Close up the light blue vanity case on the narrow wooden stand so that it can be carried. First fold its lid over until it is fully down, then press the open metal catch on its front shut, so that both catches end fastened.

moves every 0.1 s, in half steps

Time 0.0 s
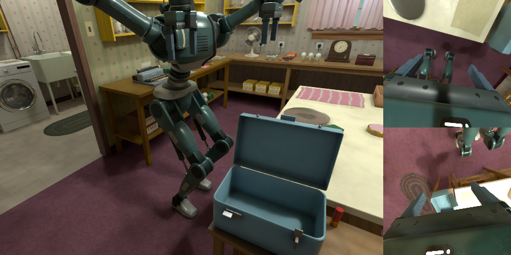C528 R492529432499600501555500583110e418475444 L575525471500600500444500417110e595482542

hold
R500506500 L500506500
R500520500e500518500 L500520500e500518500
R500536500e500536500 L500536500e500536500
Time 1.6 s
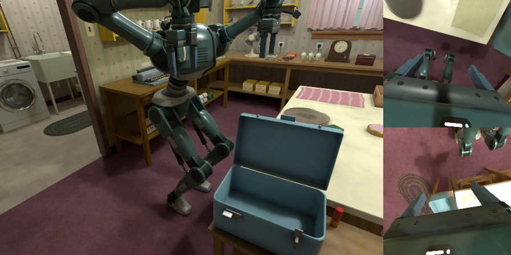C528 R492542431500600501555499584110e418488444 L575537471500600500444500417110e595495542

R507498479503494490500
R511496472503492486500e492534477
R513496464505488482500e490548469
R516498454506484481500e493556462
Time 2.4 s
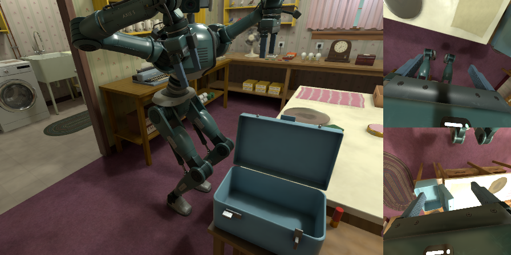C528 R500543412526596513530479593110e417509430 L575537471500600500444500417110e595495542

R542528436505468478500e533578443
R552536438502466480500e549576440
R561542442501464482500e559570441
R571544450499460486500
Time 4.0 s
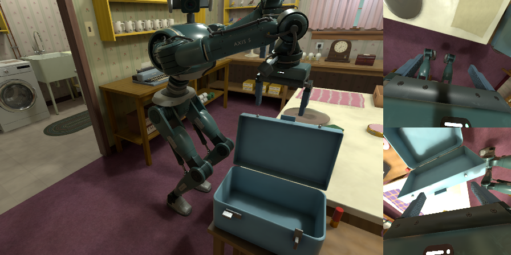C528 R561559389505599511421497561110e487525404 L575537471500600500444500417110e595495542

R535478494480478507500e546468516
R527480497483482507500e535474515
R520482497488486505500
R513490498492492502500
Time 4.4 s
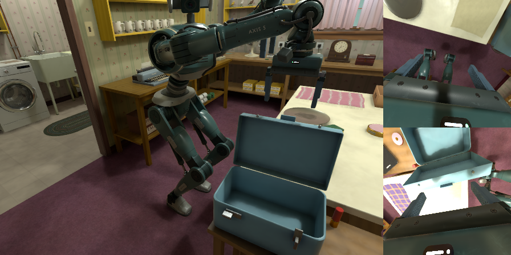C528 R567555389500600501414500551110e496520407 L575537471500600500444500417110e595495542

R505496498
hold
hold
R502516501500500500460
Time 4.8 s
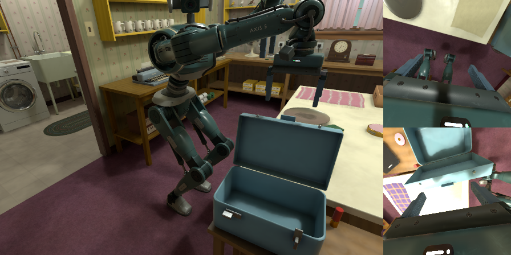C528 R567555389500600500414500550110e497519408 L575537471500600500444500417110e595495542

R504534502500498500460
R503542504500498500460
R503542504500500500460
R501540503500500500467
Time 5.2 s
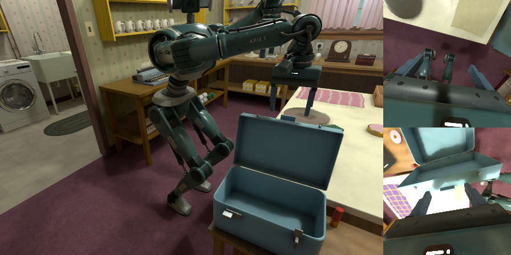C528 R568564389500600500413500550076e496523407 L575537471500600500444500417110e595495542

R502536501
R500526500
R502516501
R500506500
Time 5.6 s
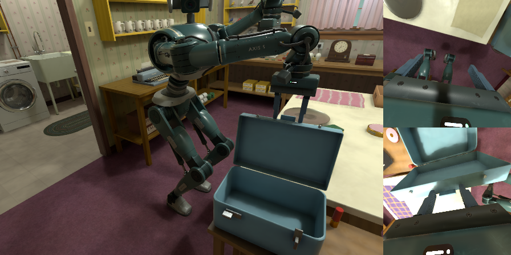C528 R568569389500600500413500549057e496526407 L575537471500600500444500417110e595495542

hold
R500500500500500500481
hold
hold
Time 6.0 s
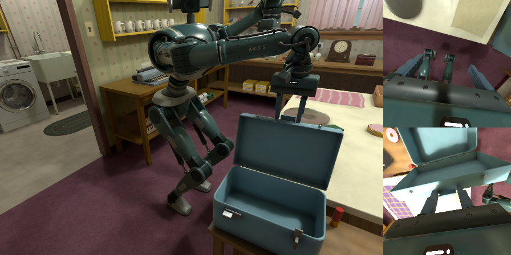C528 R568569389500600500413500549042e496526407 L575537471500600500444500417110e595495542

hold
R499498497
R492494486499500502500
R483490473496500503496
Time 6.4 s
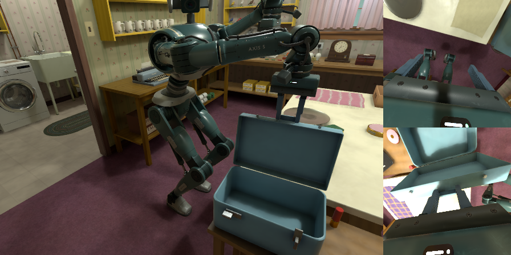C528 R567568388499600500413500550040e496526407 L575537471500600500444500417110e595495542

R474486456494500503500
R465486442491500504500e489486496
R458490427487500507500e483484498
R454498418485502507500
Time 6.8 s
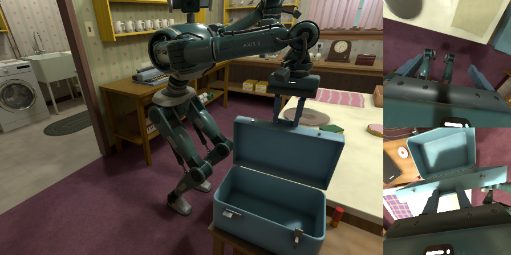C528 R560566375496600493413500549040e493523406 L575537471500600500444500417110e595494542

R450508413482502508500
R450516413481500510500
R450528416478500511500
R451536419477500513500
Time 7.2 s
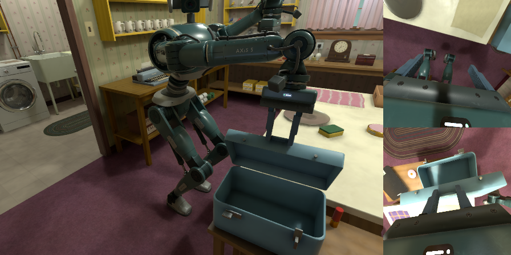C528 R550570358489597481413500550040e492524406 L575537471500600500444500417110e595494542

R454548422478500511500
R457556429478500511500
R462564436478500511500
R465572442481500510500e501528498
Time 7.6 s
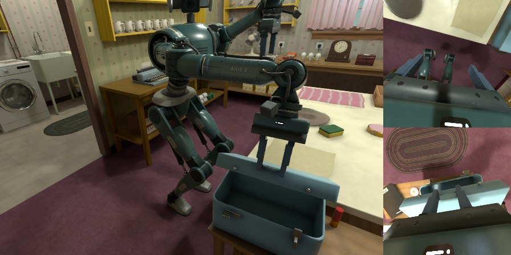C528 R542582343481593467413500549040e491529405 L575537471500600500444500417110e595494542

R471576452484500509500e505528503
R475578461485500507500
R481574472487500507500
R486566479490500506500
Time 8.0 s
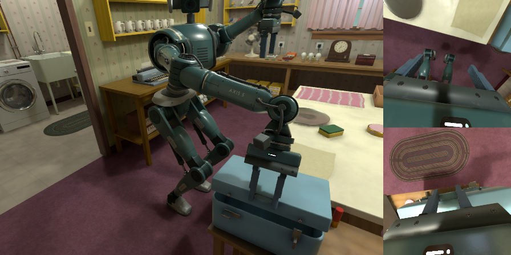C528 R537598336476588459413500550040e493536406 L575537471500600500444500417110e595495542

R492550489494500503500
R495536493496500503500
R496520498
R500508500
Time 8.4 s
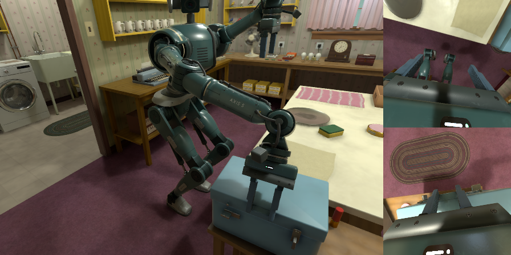C528 R537604334475587457413500550040e495540407 L575537471500600500444500417110e595495542

hold
hold
R500508500500500500518
hold
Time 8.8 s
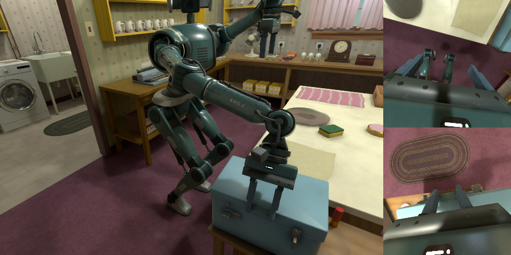C528 R536604334475587457413500550046e495540407 L575537471500600500444500417110e595495542

hold
hold
R502496501
R500488500504500497500
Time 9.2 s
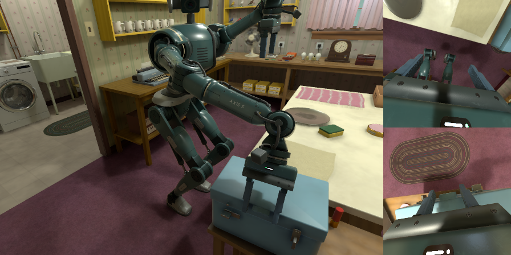C528 R537604334475587457413500550058e495540407 L575537471500600500444500417110e595495542

R499478497507500495500
R496468495514500492500
R489468499521500486500
R475476504524500486500
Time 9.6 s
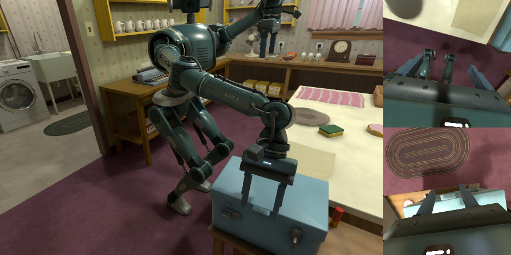C528 R535598334482593467413501550058e494538406 L575537471500600500444500417110e595495542

R458488509527500485472
R444500510527500485500
R438514514525500484500
R445540525525500484500
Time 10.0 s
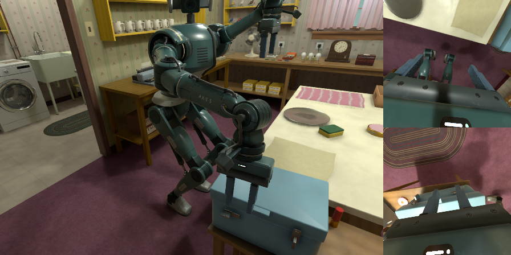C528 R523599337493599485413502550034e482537404 L575537471500600500444500417110e595495542

R462562536527500485500
R482562533527500485500
R492546523524500486500
R500524512515500490500
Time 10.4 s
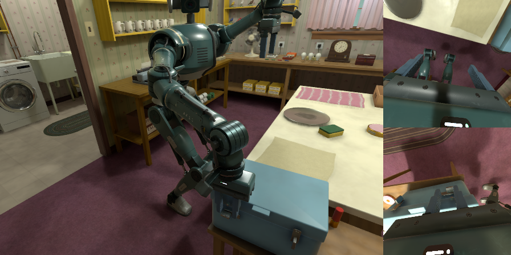C528 R520610343504600503413502550030e477543404 L575537471500600500444500417110e595495542

hold
hold
hold
R500510500494500503500e493494496
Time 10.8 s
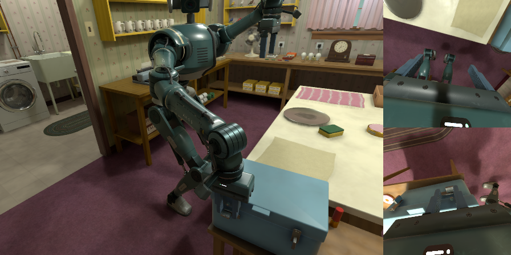C528 R520611343505600503414502550030e478543404 L575537471500600500444500417110e595495542

R502522501490500506500
R499526502493500505500
R500524500
R503522499
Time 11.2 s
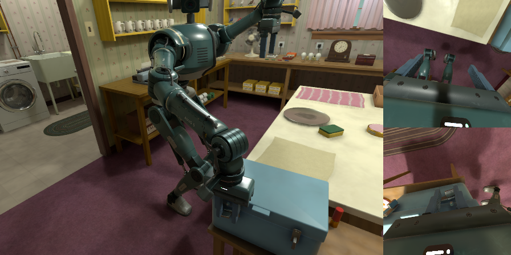C528 R520616343501600499413502550031e477544404 L575537471500600500444500417110e595495542

R505524498500500500492
R503518499
R498508504501500498475
R493504505
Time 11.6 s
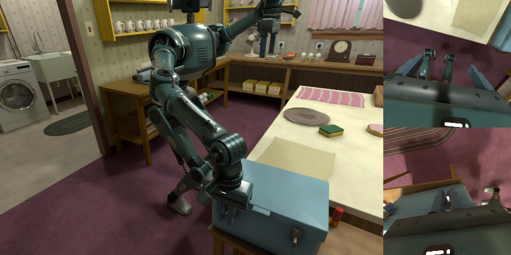C528 R519618344501600500413501550011e478545404 L575537471500600500444500417110e595495542

R496504503
R499504502498500499500
R499502502
hold
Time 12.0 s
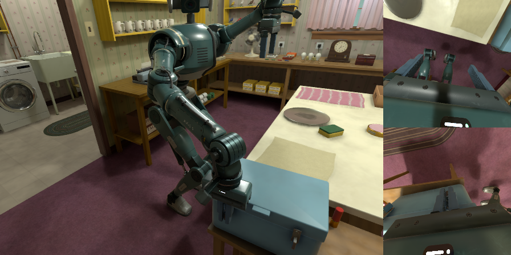C528 R519618344501600499413501550007e476545404 L575537471500600500444500417110e595495542

hold
R500502500499500497516
hold
hold
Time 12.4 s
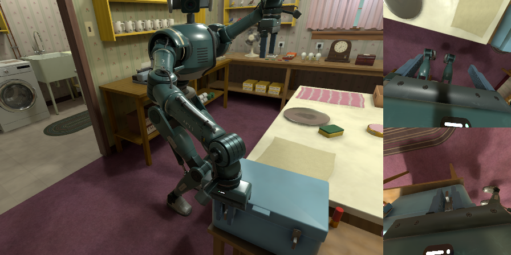C528 R519619344501600499413501550023e476545404 L575537471500600500444500417110e595495542

hold
R500496500498500499512
R497482496
R496462491500500500540
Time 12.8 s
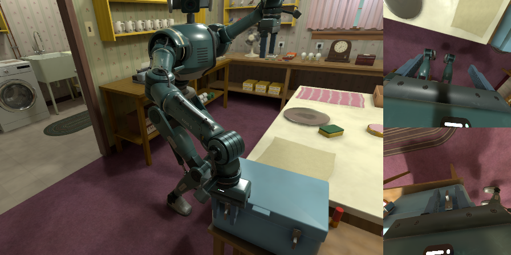C528 R518616344502600499413502550040e475544404 L575537471500600500444500417110e595495542

R493438487500500500540
R490424485500500500540
R488416484500500500540
R490420485502500501540
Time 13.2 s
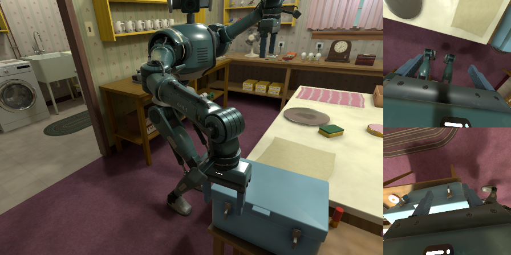C528 R516600340502600498413502550076e473539403 L575537471500600500444500417110e595495542

R491432488502500501539
R495450493
R496474495500500500500
R499490497
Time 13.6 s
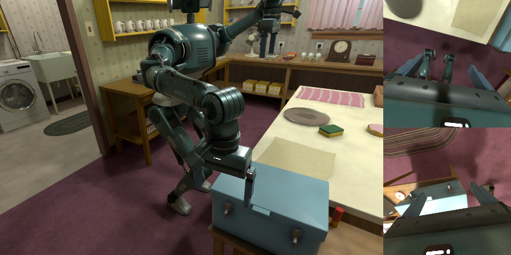C528 R515591339502600499413502550110e474535403 L575537471500600500444500417110e595495542

hold
hold
hold
hold
